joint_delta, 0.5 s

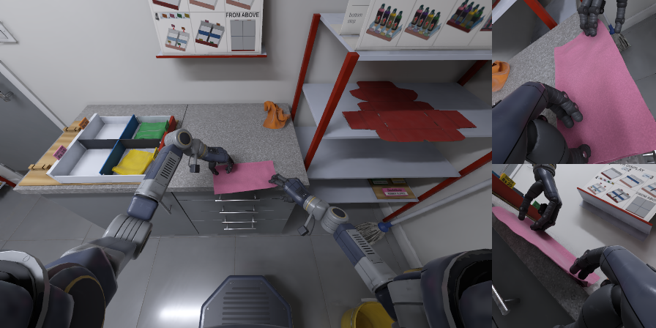R joints 97 29 -116 81 133 -30 -113, 483 -129 -16, 51 45 -73, 55 48 68, 72, tips 15 4 125, 24 90 125, 6 91 125, -9 40 66, -21 39 59. L joints 24 41 -42 66 59 -77 -60, 552 100 17, 1 -3 -100, -31 95 -3, 30, tips 16 -24 124, 24 -69 125, 6 -69 125, -10 -40 66, -21 -39 59. Torso joints 651. Base. Head 0 52. Camera 107 0 636, 61 0 -79, 0 -100 0

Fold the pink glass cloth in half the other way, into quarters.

R546507455520499501494497t500500500i499497500m500496500r500500500l500500500 L481519507464510512490500t499500500i500499500m500500500r500500500l500500500 B500500500
